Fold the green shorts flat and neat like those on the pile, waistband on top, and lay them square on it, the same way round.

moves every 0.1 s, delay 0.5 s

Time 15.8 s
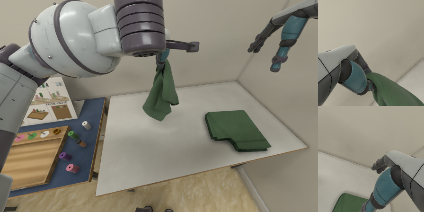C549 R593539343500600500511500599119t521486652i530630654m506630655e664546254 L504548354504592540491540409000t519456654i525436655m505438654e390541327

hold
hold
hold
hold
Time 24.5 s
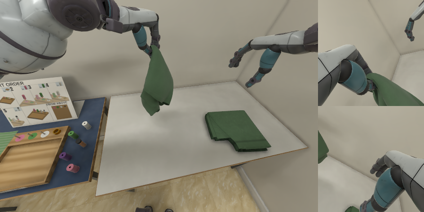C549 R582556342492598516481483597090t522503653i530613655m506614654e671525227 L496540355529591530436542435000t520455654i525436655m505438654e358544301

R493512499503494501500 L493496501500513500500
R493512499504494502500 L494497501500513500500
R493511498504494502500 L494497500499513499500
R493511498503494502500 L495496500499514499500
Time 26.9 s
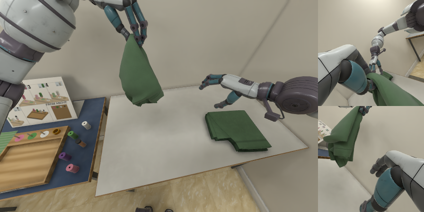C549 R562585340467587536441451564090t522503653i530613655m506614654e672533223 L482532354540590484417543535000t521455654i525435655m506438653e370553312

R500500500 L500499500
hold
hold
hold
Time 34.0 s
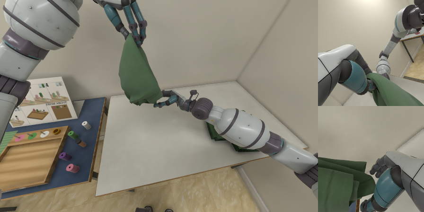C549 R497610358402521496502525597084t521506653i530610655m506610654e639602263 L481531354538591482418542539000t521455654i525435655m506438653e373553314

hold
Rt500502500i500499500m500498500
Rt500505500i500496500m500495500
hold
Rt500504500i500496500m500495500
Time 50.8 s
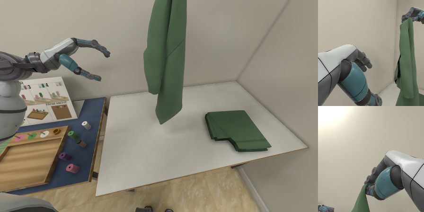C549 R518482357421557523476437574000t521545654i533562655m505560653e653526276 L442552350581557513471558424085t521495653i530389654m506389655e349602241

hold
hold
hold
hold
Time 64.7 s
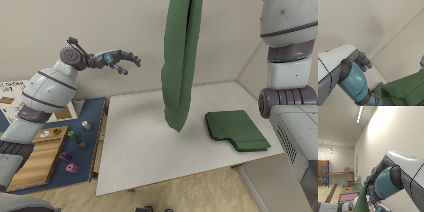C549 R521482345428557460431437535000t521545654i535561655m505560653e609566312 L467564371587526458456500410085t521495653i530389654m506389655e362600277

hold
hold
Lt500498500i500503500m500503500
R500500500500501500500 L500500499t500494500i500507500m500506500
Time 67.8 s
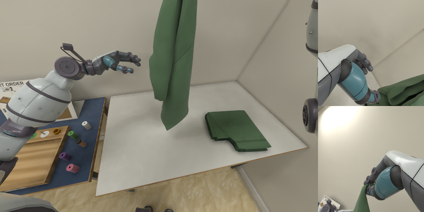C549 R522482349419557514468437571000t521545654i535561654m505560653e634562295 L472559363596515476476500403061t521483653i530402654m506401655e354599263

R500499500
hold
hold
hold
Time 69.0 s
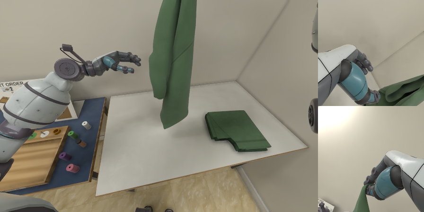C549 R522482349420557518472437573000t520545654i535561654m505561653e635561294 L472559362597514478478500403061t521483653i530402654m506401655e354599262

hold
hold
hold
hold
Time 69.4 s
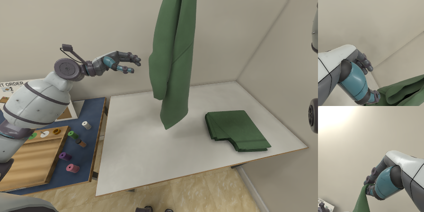C549 R522482349420557518472437573000t520545654i535561654m505561653e635561294 L472559362597514478478500403061t521483653i530402654m506401655e354599262

hold
hold
hold
hold
hold
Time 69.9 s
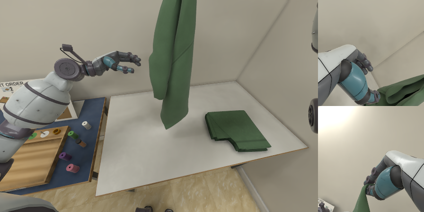C549 R522482349420557518472437573000t520545654i535561654m505561653e635561294 L472559362597514478478500403061t521483653i530402654m506401655e354599262

hold
hold
hold
hold
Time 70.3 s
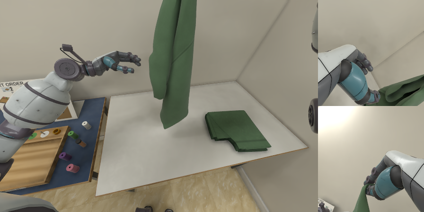C549 R522482349420557518472437573000t520545654i535561654m505561653e635561294 L472559362597514478478500403061t521483653i530402654m506401655e354599262

L502500500t500501500i500498500m500499500
L504500499500499500500t500505500i500495500m500495500
L508499498
L511499498500499500500
L514500498500498500500t500501500
L517500497500497500500
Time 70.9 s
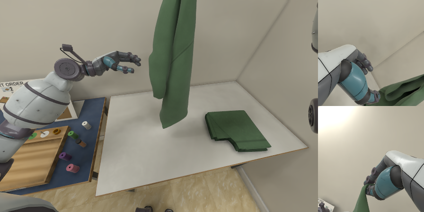C549 R522482349420557518472437573000t520545654i535561654m505561653e635561294 L473559362597514478478500403061t521483653i530402654m506401655e354599262

L517500496500498499500
L517500496500498499500
L517500496500497499500
L517500495500497499500
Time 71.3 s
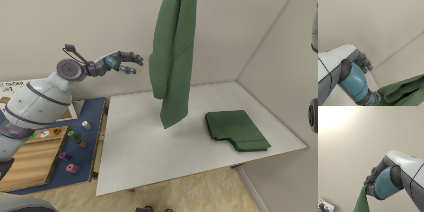C549 R522482349420557518472437573000t520545654i535561654m505561653e635561294 L477558362597513479479500402070t521487653i530397654m506397655e354598264

L516501493500496500500
L515500492500495499500
L514501490500495499500
L514501488500495499500
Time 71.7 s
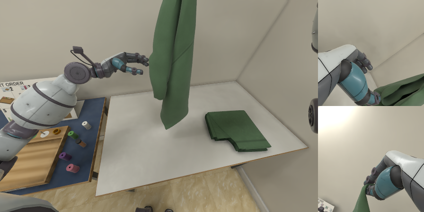C549 R522482349420557518472437573000t520545654i535561654m505561653e635561294 L484558360598512483483500402070t521487653i530397654m506397655e355598266

L514500487500496499500
L514500489
L515500492
L516500495e513511507
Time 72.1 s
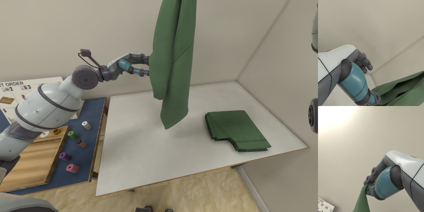C549 R522482349420557518472437573000t520545654i535561654m505561653e635561294 L491559358599511489489500401070t521487653i530397654m506397655e357600267

L515500497e513510508
L513500499e512509508
L509500499
R500499500 L506500499
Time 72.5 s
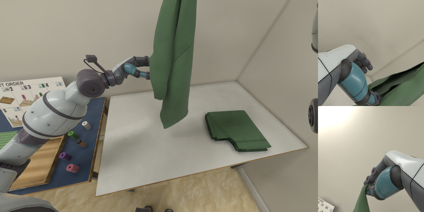C549 R522482349420557518472437573000t520545654i535561654m505561653e635561295 L497559353599510494493500400070t521487653i530397654m506397655e362607267

hold
hold
hold
hold
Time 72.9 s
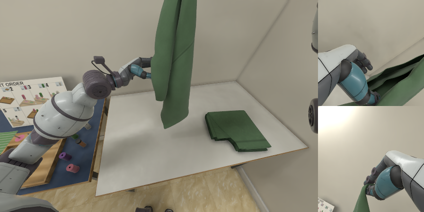C549 R522482349420557518472437573000t520545654i535561654m505561653e635561294 L503559352599510493493500400070t521487653i530397654m506397655e367611270

hold
hold
hold
hold
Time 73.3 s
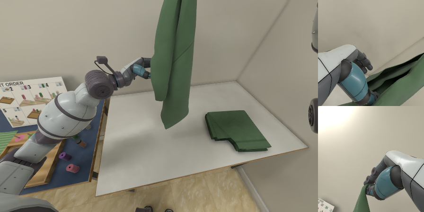C549 R522482349420557518472437573000t520545654i535561654m505561653e635561294 L505559352599510493493500400070t521487653i530397654m506397655e368612270

hold
hold
hold
hold
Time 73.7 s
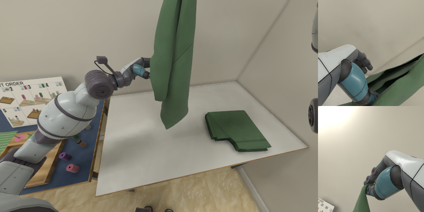C549 R522482349420557518472437573000t520545654i535561654m505561653e635561294 L505559352599510493493500400070t521487653i530397654m506397655e368612270

hold
hold
hold
hold
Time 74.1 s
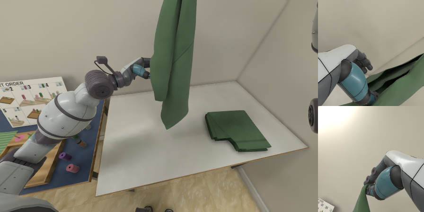C549 R522482349420557518472437573000t520545654i535561654m505561653e635561294 L505559352599510493493500400070t521487653i530397654m506397655e368612270

hold
hold
hold
hold
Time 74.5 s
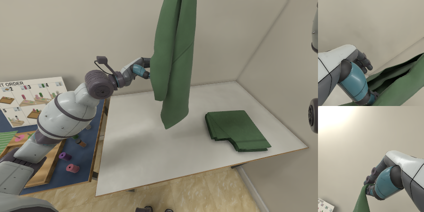C549 R522482349420557518472437573000t520545654i535561654m505561653e635561294 L505559352599510493493500400070t521487653i530397654m506397655e368612270

hold
hold
Lt500496500i500504500m500504500
Lt500495500i500505500m500505500
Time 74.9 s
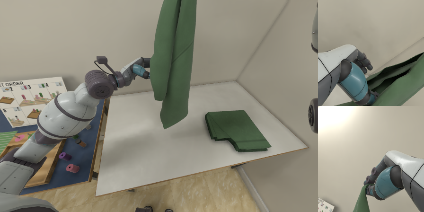C549 R522482349420557518472437573000t520545654i535561654m505561653e635561294 L505559352599510493493500400070t521487653i530397654m506397655e368612270

Lt500495500i500505500m500505500
Lt500496500i500505500m500505500
Lt500496500i500505500m500505500
Lt500496500i500505500m500505500
Lt500496500i500505500m500505500
Lt500496500i500505500m500506500
Lt500496500i500505500m499506500
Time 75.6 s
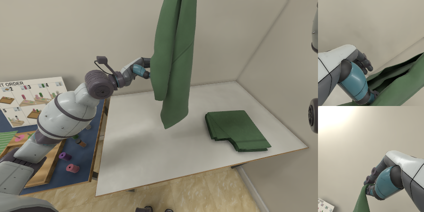C549 R522482349420557518472437573000t520545654i535561654m505561653e635561294 L505559352599510493493500400060t521483653i530402654m506402655e368612270

Lt500496500i500505500m499506500
Lt500496500i500505500m500506500
Lt500496500i500505500m500506500
Lt500495500i500505500m500506500
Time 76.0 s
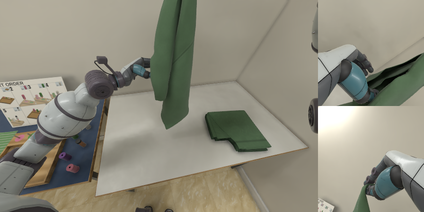C549 R522482349420557518472437573000t520545654i535561654m505561653e635561294 L505559352599510493493500400049t521478653i530409654m506408655e368612270

Lt500495500i500505500m500506500
Lt500495500i500505500m500506500
Lt500495500i500505500m500506500
Lt500495500i500505500m500506500
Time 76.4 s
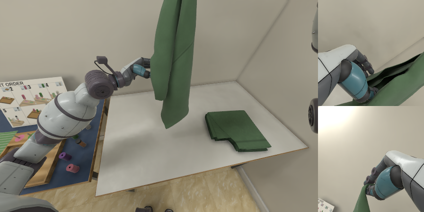C549 R522482349420557518472437573000t520545654i535561654m505561653e635561294 L505559352599510493493500400037t522473653i530415655m506416655e368612270

Lt500495500i500505500m500506500
Lt500495500i500505500m500506500
Lt500494500i500505500m500506500
Lt500494500i500505500m500506499
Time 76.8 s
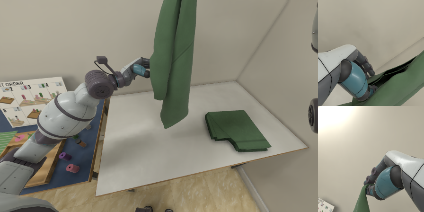C549 R522482349420557518472437573000t520545654i535561654m505561653e635561294 L505559352599510493493500400025t522468653i530421655m506423655e368612270

Lt499494500i500505500m500506499
Lt499494500i500506500m500506500
Lt500494500i500506500m500504500
Lt500494500i500506500
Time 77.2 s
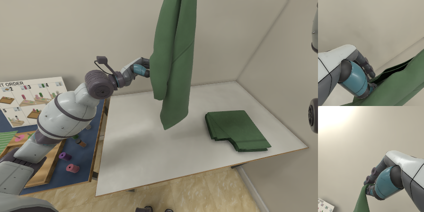C549 R522482349420557518472437573000t520545654i535561654m505561653e635561294 L505559352599510493493500400012t522462654i530428655m506431655e368612270

Lt500492499i500506499
Lt501491497i500507497m501503498
Lt502480493i499514495m501507497
Lt503471489i499520492m501510495
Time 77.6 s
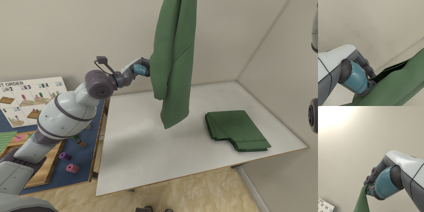C549 R522482349420557518472437573000t520545654i535561654m505561653e635561294 L505559352599510493493500400000t521456654i530433655m506438655e368612270

Lt503469488i499521491m501510495
hold
hold
hold
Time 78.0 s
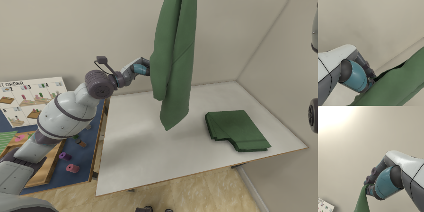C549 R522482349420557518472437573000t520545654i535561654m505561653e635561294 L505559352599510493493500400000t521454654i530435655m506438655e368612270

L500500500
hold
hold
hold
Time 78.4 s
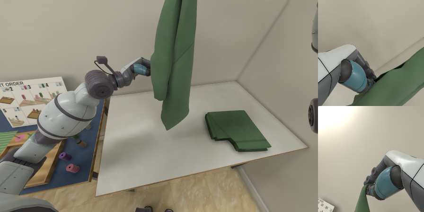C549 R522482349420557518472437573000t520545654i535561654m505561653e635561294 L505559352599510493493500400000t520453654i526435655m506440655e368612270

hold
R501499500 L498500499
R502500500501499500500 L496499498500499502500
R504501499 L492498497500499503500
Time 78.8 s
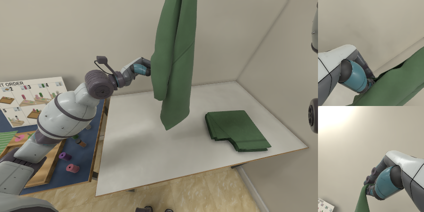C549 R522482349420557518472437573000t520545654i535561654m505561653e635561294 L505559352599510493493500400000t520453654i526435655m507440655e368612270

R506501499501498499500 L488498496499499504500
R509502499502497498500 L484496494499498506500
R510504500503497498500 L480494493500497508500
R512506500503497497500 L478493491500497510500
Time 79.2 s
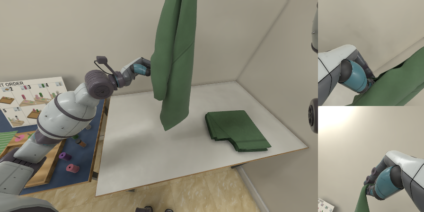C549 R522482349420557518471437572000t520545654i535561654m505561653e635561294 L504559352599511493493500400000t520453654i526435655m507440655e367611270

R512508499503496497500 L476491491499497510500
R513509500503496497500 L476489491499498509500
R513510501503496497500 L476489491500498509500
R513511501503496497500 L477487491500498509500
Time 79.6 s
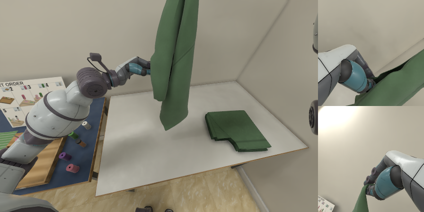C549 R525483349421558517468436569000t520545654i535561654m505561653e637563292 L498558350598518496496499400000t520453654i526435655m507440655e360604267

R512514501503497498500 L478486492499498508500
R512514500503497498500 L479484492499498508500
R511516500503496497500 L479482491500497508500
R510516500503496497500 L480481491500497508500
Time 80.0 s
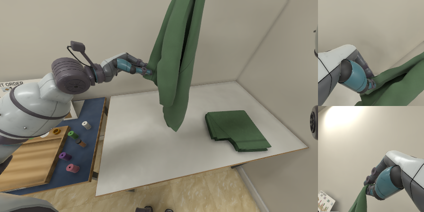C549 R531487349423561517461434564000t520545654i535561654m505561653e638566289 L487554346595532500501498400000t520453654i526435655m507440655e349590264

R508518500502496497500 L481481492499498509500e485460492
R508519500502497497500 L482479492499498509500
R507519500503497497500e491520499 L484479492499498508500
R503514499503497497500e465534518 L488483494500498506500
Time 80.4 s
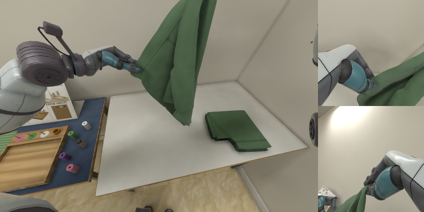C549 R536493349424563516456432558000t520545654i535561654m505561653e639572286 L477548342590543504505497400000t520453654i526435655m507440655e340574259

R501511500501497498500e443542533 L491488496500499505500
R500508502e439536534 L492491498499499504500
R500505502e445524529 L493490498499499504500
R501500500e459512521 L495490497500499503500
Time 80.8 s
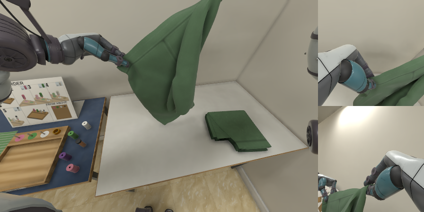C549 R540502349426565515450431553000t520545654i535561654m505561653e638579283 L469540339584554507510497401000t520453654i526435655m507440655e335558256

R501499499e480503511 L498495497
hold
R501499499501500499500
hold
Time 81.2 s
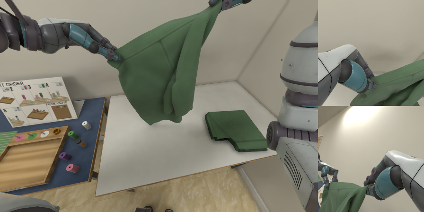C549 R541506349426566514448431550000t521545654i535561654m505561653e614595295 L465535337579561508512498401000t520454654i526435655m507440655e334553256

hold
hold
hold
hold
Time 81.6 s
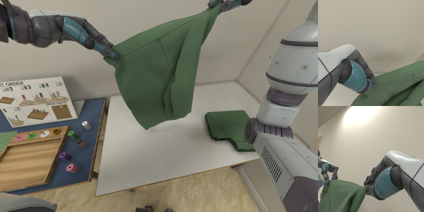C549 R541507350426566514448431550000t521545654i535561654m505561653e608597299 L464534336578562509513498401000t520454654i526435655m507439655e334553257

hold
hold
hold
hold
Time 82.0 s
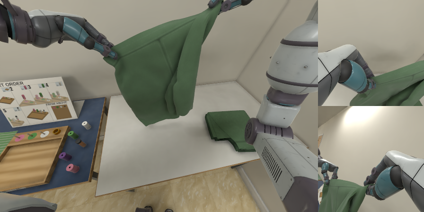C549 R541507349427566514447431549000t521545654i535561654m505561653e608597298 L464534336578562509513498401000t520454654i526435655m507439655e334553256

hold
hold
hold
hold
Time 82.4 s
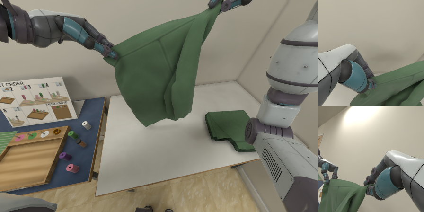C549 R541507349427566514447431549000t521545654i535561654m505561653e608597298 L464534336578562509513498401000t520454654i526435655m507439655e334553256

hold
hold
hold
hold
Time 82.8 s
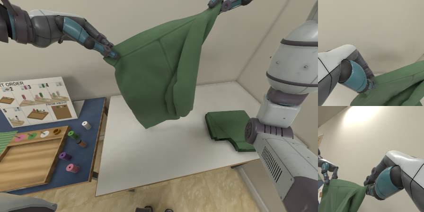C549 R541507349427566514447431549000t521545654i535561654m505561653e608597298 L464534336578562509513498401000t520454654i526435655m507439655e334553257

hold
hold
hold
hold
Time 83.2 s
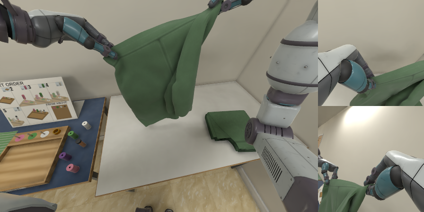C549 R541507349427566514447431549000t521545654i535561654m505561653e608597298 L464534336578562509513498401000t520454654i526435655m507439655e334553257

hold
hold
hold
hold
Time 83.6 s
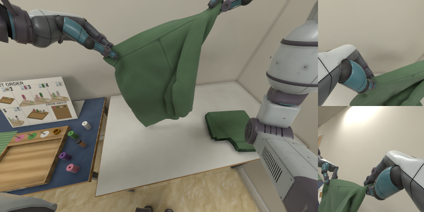C549 R541507349427566514447431549000t521545654i535561654m505561653e608597298 L464534336578562509513498401000t520454654i526435655m507439655e334553257

hold
hold
hold
hold
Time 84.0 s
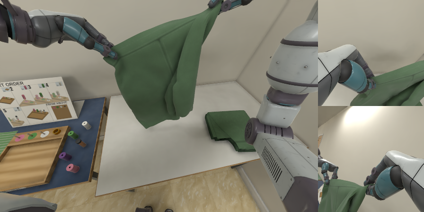C549 R541507349427566514447431549000t521545654i535561654m505561653e608597298 L464534336578562509513498401000t520454654i526435655m507439655e334553257

hold
hold
hold
hold
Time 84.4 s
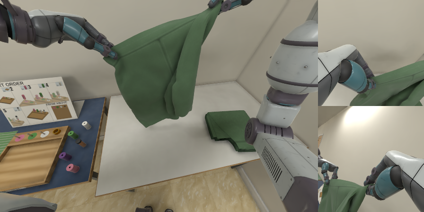C549 R541507349427566514447431549000t521545654i535561654m505561653e608597298 L464534336578562509513498401000t520454654i526435655m507439655e334553257

hold
hold
hold
hold
